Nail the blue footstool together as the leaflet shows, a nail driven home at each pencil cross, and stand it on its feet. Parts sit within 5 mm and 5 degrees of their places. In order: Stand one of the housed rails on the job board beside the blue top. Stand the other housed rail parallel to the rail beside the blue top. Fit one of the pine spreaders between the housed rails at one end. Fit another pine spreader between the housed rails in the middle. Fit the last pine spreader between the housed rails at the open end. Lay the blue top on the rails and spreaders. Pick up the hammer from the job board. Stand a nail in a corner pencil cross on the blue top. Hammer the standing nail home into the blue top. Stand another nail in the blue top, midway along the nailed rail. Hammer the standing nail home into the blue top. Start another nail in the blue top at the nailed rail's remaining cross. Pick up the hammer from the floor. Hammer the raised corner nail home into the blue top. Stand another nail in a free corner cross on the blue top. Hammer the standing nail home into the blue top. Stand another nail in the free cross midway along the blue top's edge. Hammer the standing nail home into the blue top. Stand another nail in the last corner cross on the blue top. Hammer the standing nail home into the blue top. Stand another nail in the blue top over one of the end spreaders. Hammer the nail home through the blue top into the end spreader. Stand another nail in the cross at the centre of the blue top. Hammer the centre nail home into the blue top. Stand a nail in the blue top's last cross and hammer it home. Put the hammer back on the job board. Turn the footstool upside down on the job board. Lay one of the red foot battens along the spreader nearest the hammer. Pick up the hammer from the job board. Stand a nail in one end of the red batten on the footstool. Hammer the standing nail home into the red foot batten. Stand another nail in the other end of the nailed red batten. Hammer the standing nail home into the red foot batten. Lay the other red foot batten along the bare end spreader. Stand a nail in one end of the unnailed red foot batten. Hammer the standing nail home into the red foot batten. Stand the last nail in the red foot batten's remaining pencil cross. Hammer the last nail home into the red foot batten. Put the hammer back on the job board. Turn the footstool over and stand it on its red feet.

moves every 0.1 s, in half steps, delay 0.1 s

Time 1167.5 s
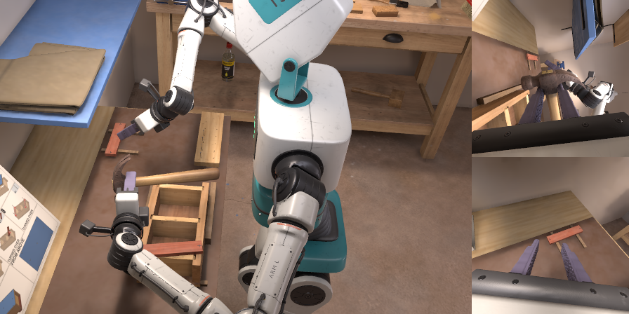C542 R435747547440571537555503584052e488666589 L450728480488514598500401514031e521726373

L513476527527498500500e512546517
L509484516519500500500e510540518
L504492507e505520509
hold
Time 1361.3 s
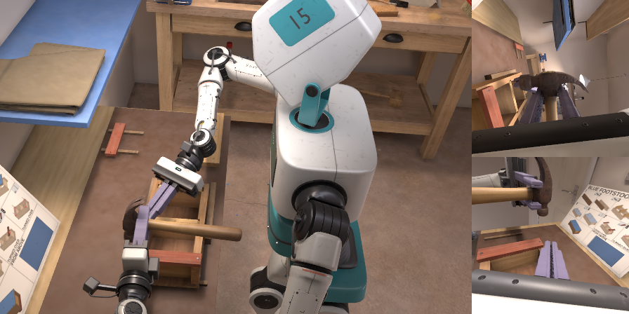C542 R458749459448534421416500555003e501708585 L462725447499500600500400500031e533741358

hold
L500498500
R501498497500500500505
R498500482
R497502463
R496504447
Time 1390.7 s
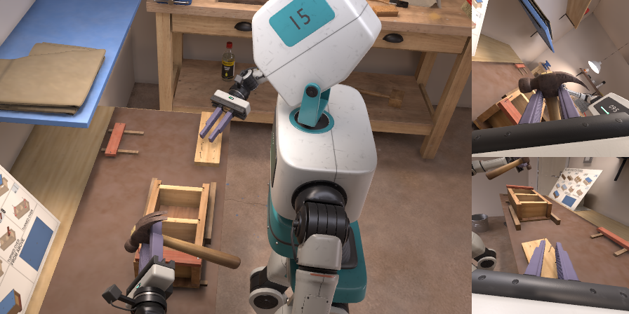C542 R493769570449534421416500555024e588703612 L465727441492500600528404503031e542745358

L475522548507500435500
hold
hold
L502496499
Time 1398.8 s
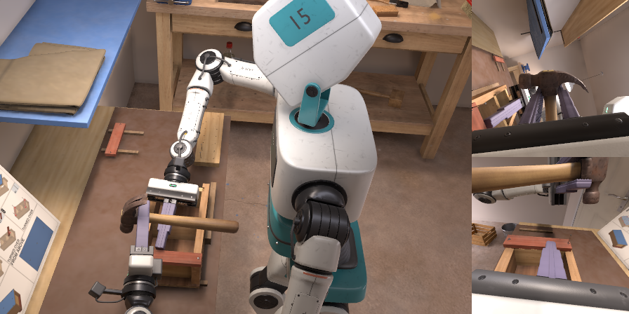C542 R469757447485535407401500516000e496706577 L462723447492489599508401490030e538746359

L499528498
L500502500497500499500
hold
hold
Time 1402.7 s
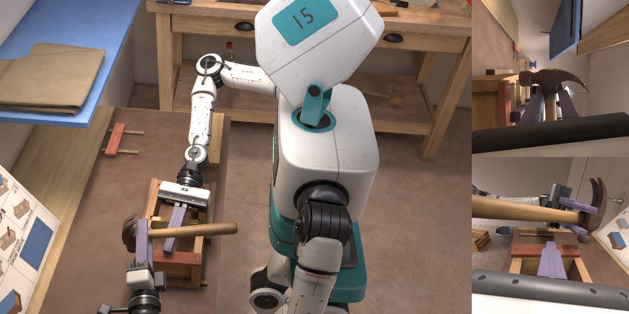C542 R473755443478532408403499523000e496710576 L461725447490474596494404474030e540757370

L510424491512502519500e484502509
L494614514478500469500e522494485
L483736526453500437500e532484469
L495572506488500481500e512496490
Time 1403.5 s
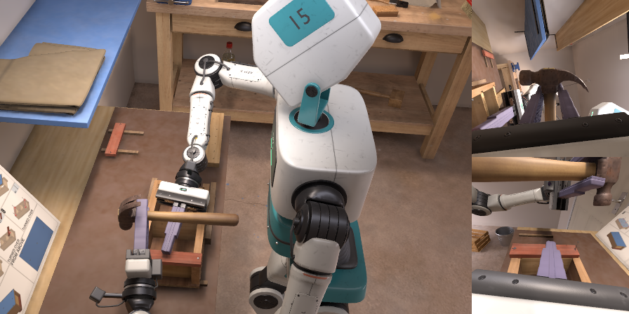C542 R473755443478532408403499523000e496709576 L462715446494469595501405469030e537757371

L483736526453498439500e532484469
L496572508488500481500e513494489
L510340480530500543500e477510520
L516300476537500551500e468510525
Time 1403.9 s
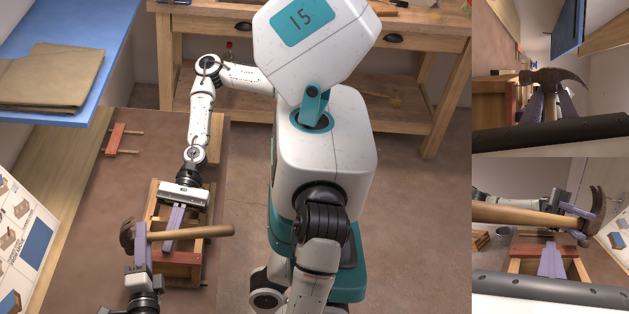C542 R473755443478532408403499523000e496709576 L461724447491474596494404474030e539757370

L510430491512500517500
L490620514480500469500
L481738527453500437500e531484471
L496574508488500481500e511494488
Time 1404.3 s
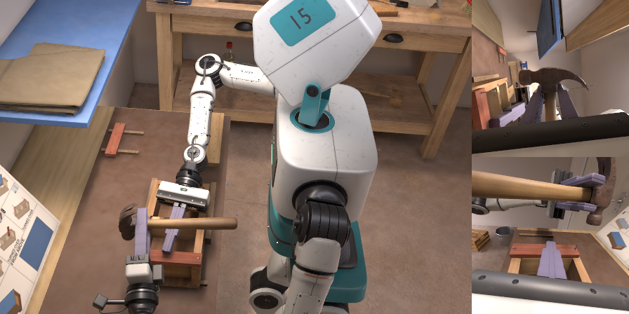C542 R473755443478532408403499523000e496709576 L460740449488487598479403485030e541756369

L510332480531500545500e478506515
L514360483502502547500
L509528501450500516500
L499580503453498498500
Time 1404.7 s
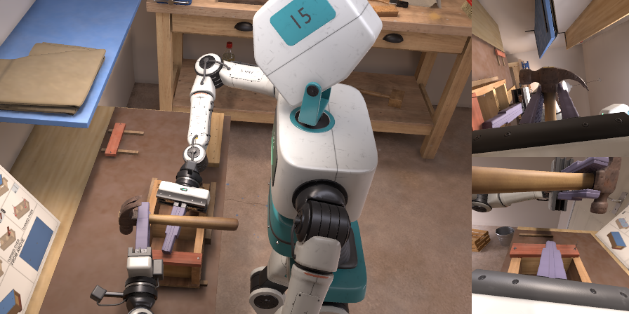C542 R473755443478532408403499523000e496709576 L462726447492492599501400492029e538751365

L499534498
hold
hold
L516480464496500547500
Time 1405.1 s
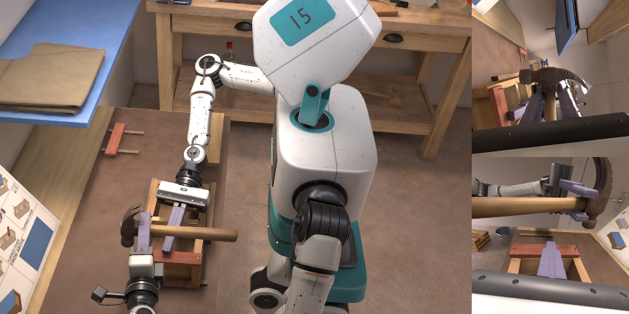C542 R473755443478532408403499523000e496709576 L462730447492500600500400500030e538749363

L533464431493500597500
L535466432492500614500
L526474450492500614500e513524521
L519478460491500612500
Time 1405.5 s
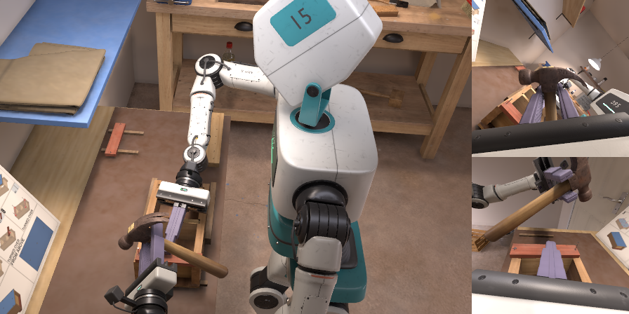C542 R473755443478532408403499523000e496709576 L469724434491500600571429506029e544753365

L516482465492500606500
L510490478494500567500
L502498493499500523511
hold
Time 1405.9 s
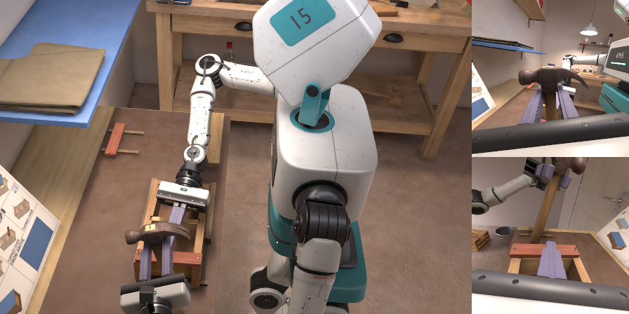C542 R473755443478532408403499523000e496709576 L471722429491500600596473508029e543757369

hold
hold
R501516502 L500498500500500500460
hold
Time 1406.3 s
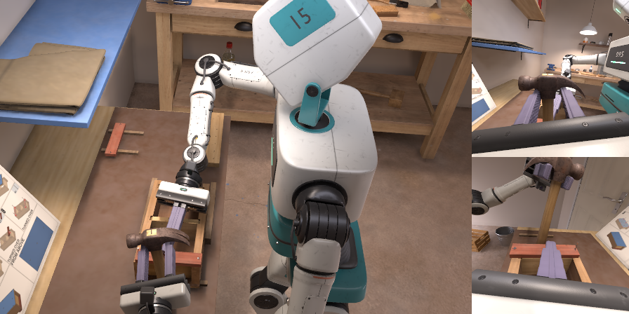C542 R473755443478532408403499523000e496709576 L471722429491500600596473508041e543757370

hold
hold
hold
hold
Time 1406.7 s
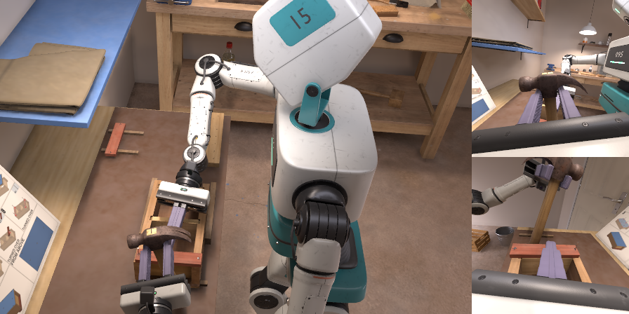C542 R473755443478532408403499523000e496709576 L471722429492500600596473508033e543757369

L497500503499500492500
L492506515504500453500
L484512528507500410500
L480516538509500390500e502470466
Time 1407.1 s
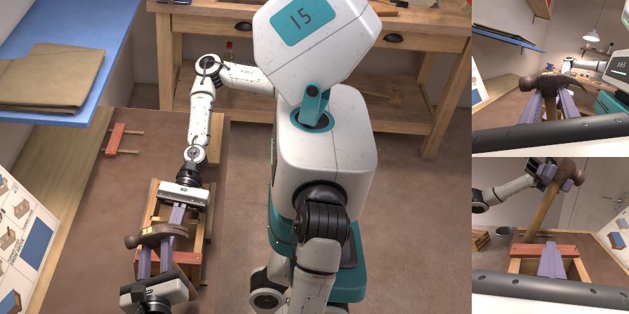C542 R473755443478532408403499523000e496709576 L469724432492500600580441507033e543754367

L476520543509498388500
L469530560509498388500
L464532570509500396500
L475522546507500435500
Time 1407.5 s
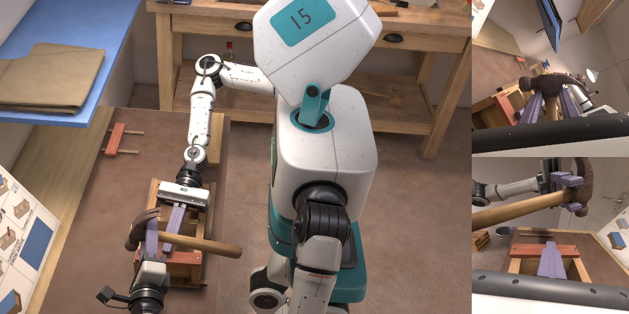C542 R473755443478532408403499523000e496709576 L463730445492500600510401501033e539750363

L490506516502498479500
L498498501499498498500
hold
L499488498507502502500
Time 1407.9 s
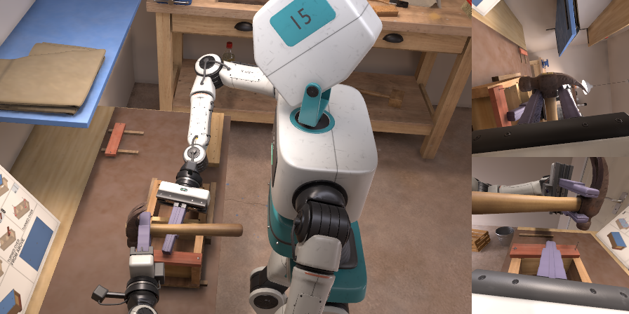C542 R473755443478532408403499523000e496709576 L462731447491501600500400501033e538749362

L498436494537502509500
L496390489562504518500
L496418489549502514500
L496494499514500498500
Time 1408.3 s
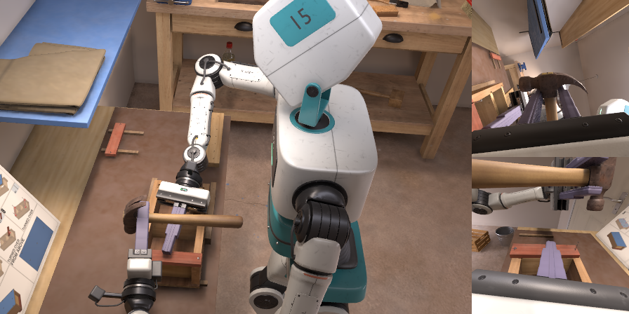C542 R473755443478532408403499523000e496709576 L461715445495469595509405469033e536758373

L487642519471500461500e525486473
L486730528452500440500e528478462
L497548503492500488500e510496491
L511348482528500542500e479510519
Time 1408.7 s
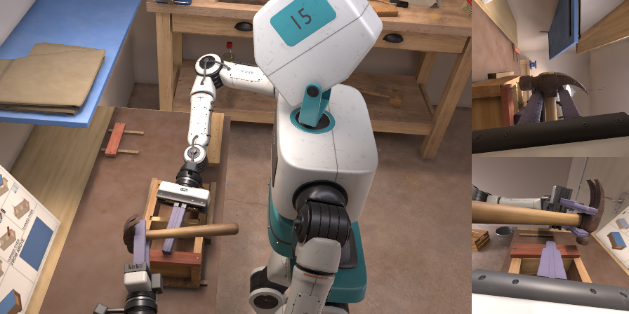C542 R474755443478532408403499523000e496710576 L460737448490485598490402484032e540756369

L509324481537500543500e471514526
L506446494511500513500e490502507
L490636516475500466500e526492483
L485732526453500439500e529484472
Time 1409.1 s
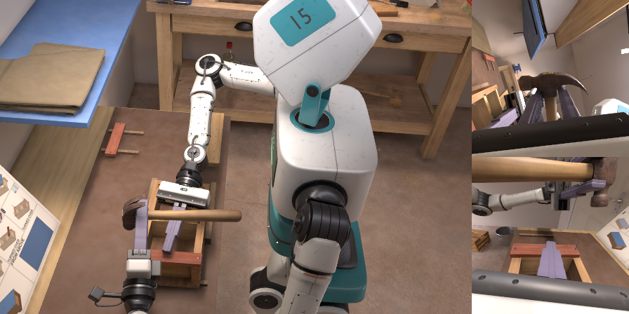C542 R473755443478532408403499523000e496709576 L460727447492479597498402478032e539756370

L499548504492500488500e509498495
L509348482528500543500e477510520
L508324479537500543500
L506444492511500513500
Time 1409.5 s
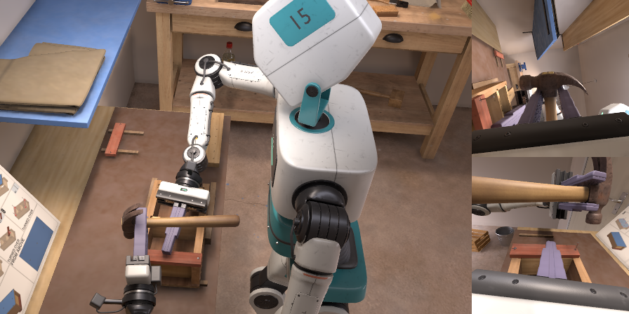C542 R473755443478532408403499523000e496709576 L461716446494470595507405471032e536757372

L492632515475500466500
L485730526453500439500e528484470
L497546503491500486500e508496491
L509346481528500543500e476510518
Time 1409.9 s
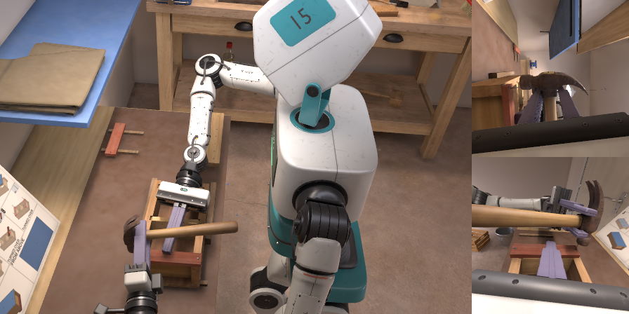C542 R474755443478532408403499523000e496710576 L460737448490486598489402485032e540756369

L507322477537500545500e472512524
L506444494511500513500e491500505
L492632515476500466500e526492483
L485730526454500441500e529486474
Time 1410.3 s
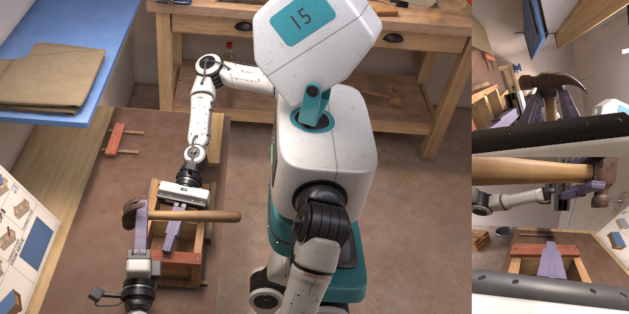C542 R473755443478532408403499523000e496709576 L460728447492478597497402478032e539756370

L497548503492500488500e509498495
L509346481528498542500e479510519
L507322477537500545500e472512524
L508442493509502514500
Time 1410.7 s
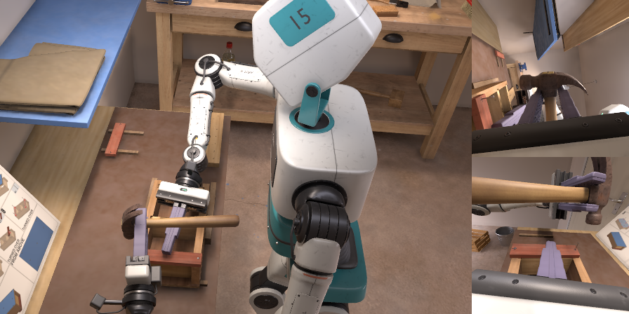C542 R473755443478532408403499523000e496709576 L461717446494470595507405471032e537757371

L492632515475500466500
L483730526456498441500
L497546503494500487500e509498495
L509342482528500542500e477504514
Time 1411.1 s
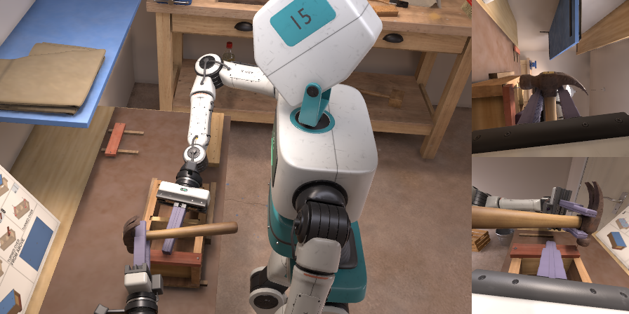C542 R474755443478532408403499523000e496709576 L460737448490485598489402484032e540756369

L508322479535500545500
L508444493509500514500
L492632515476500464500
L485730526455500439500e527486473
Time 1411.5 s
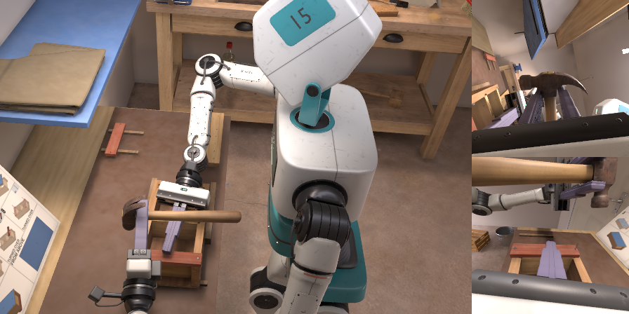C542 R473755443478532408403499523000e496709576 L460728447491479597497402479032e539756370

L497548503492500488500e508496493
L509352481522498543500e478504511
L510386484501502535500e482482483
L513534502454500502500e497448444
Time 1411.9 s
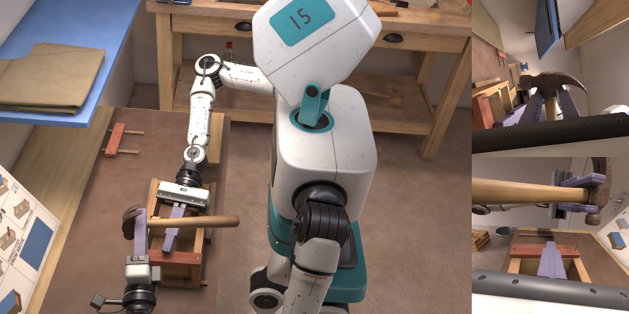C542 R473755443478532408403499523000e496709576 L461722447493482598504402482030e537754368

L506574505460498492500e509460457
L500528500486498496500
hold
hold
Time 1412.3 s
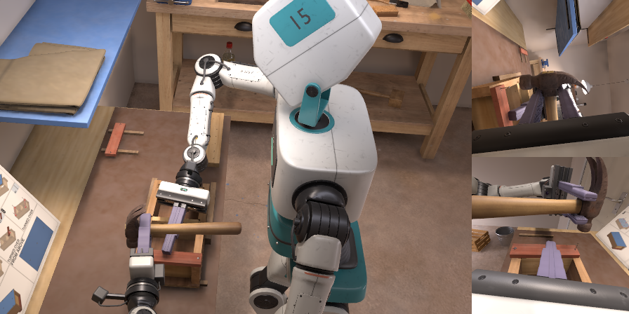C542 R473755443478532408403499523000e496709576 L462732447491500600500400500031e539749362

L499442496528502510500
L499396490549504516500
L499422492537502511500
L498498501510500497500
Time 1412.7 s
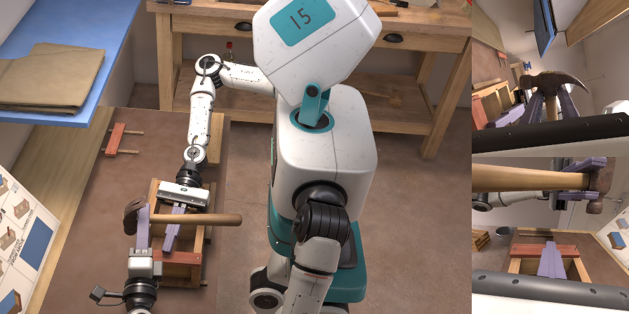C542 R473755443478532408403499523000e496709576 L462717446494476597507403477031e537755369

L489644518473500462500
L485732526452500440500e517482474
L497548503490500488500e505492490
L506358479525498540500e487506511
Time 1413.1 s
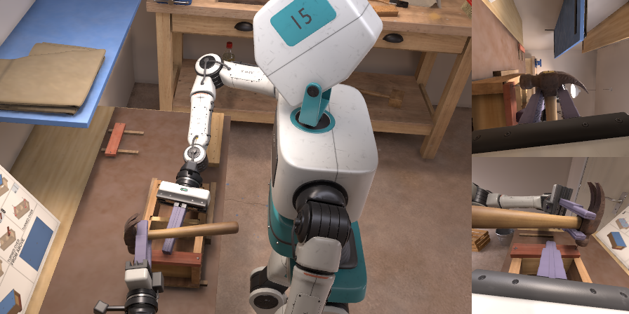C542 R474755443478532408403499523000e496709576 L461739449491493599489401492031e540753367

L505332477536500541500
L506446494511502513500
L492632515475500466500
L484730524453500439500e520484477
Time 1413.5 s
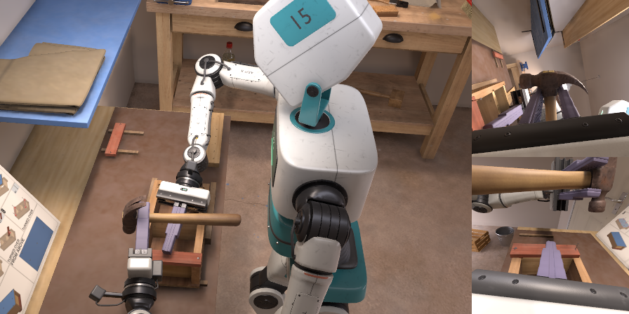C542 R473755443478532408403499523000e496710576 L461730448492486599496401486030e539754367

L499546503492500488500e508494491
L509356481528498542500e489508512
L506332479535500544500
L506444494508500512500
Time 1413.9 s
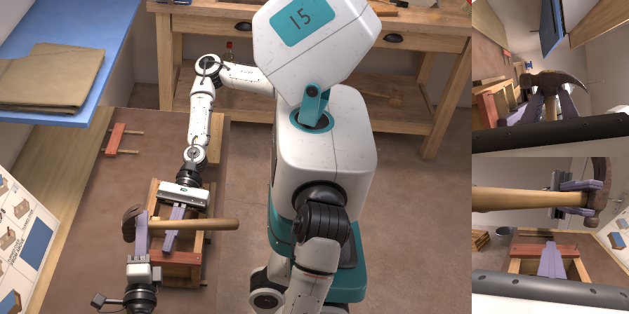C542 R473755443478532408403499523000e496709576 L461719446494476597506403477031e537755369

L493632517471500463500
L486730523453500439500
L497548503492500488500e507498496
L507356481526498542500e487506511
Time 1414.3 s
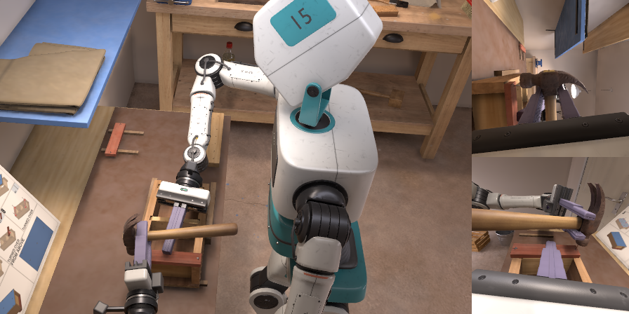C542 R474755443478532408403499523000e496709576 L461739448491492599488401491030e540754367

L506330479535500544500
L506444494508500512500
L493632517472500465500
L484730524453500439500e517482476
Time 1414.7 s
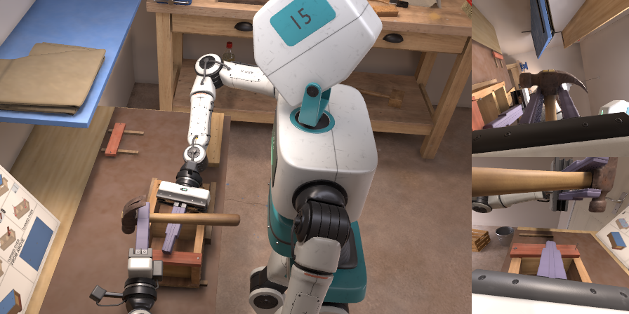C542 R473755443478532408403499523000e496709576 L461730448492487599496401486030e539754367

L499548503492500488500e506496494
L509356481525498540500e487508512
L506330479537500543500e481514519
L506444494511502513500
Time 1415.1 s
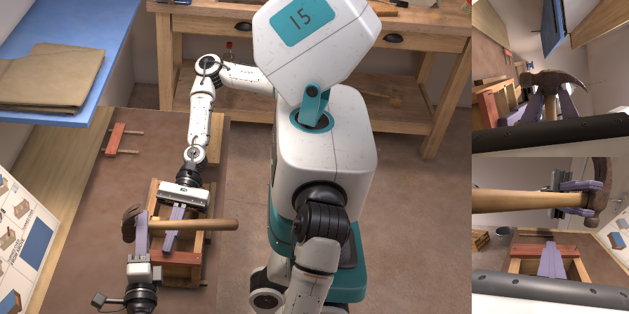C542 R473755443478532408403499523000e496709576 L461719446493477597506403478030e537755368

L492632515474500464500
L484728524453500439500
L499546504492500488500e507496496
L509356482526498542500e488506510
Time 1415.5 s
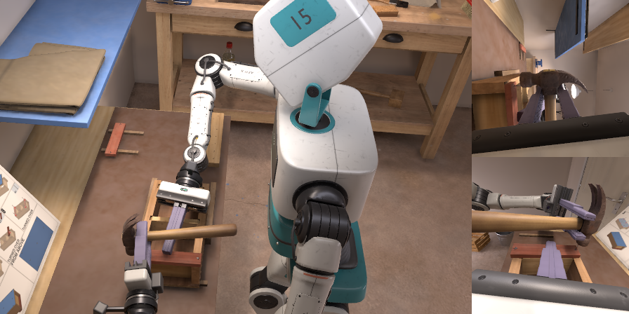C542 R474755443478532408403499523000e496709576 L461739449491493599488401492030e540753366

L505330477537500543500e483512518
L506444492511502513500e491502505
L492630515476500466500e517492486
L485730526454500441500e519486479
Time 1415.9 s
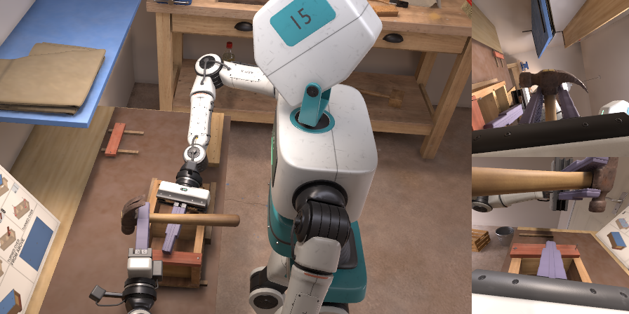C542 R473755443478532408403499523000e496709576 L461730448492487599495401486030e539754367

L497548503492500488500e507498496
L509366482523498539500e490506509
L507384483511500534500
L510514499468500506500
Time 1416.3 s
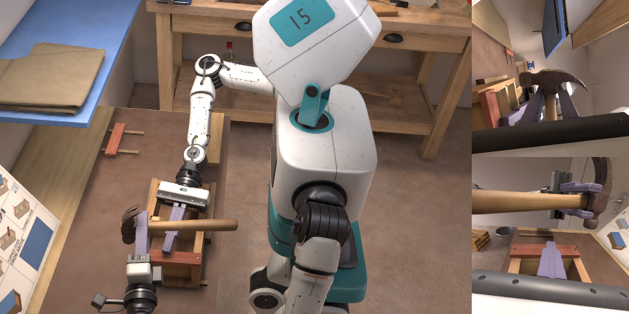C542 R473755443478532408403499523000e496709576 L462724447493486599503401486030e538752365

L503556503471498495500
L498522501491500497500
hold
hold
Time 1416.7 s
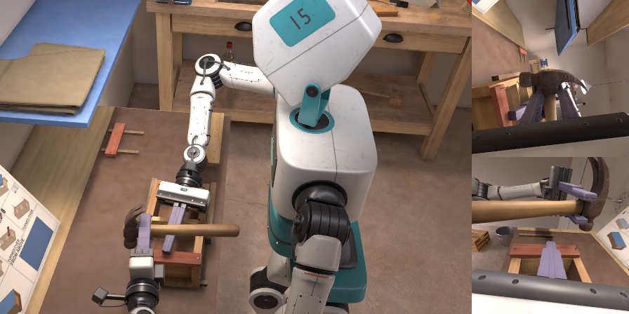C542 R473755443478532408403499523000e496709576 L462732447492499600499400499030e538749362

R501502502502500499500
R503488503500500500500 L499498498
R518484511500502500500
R538488521
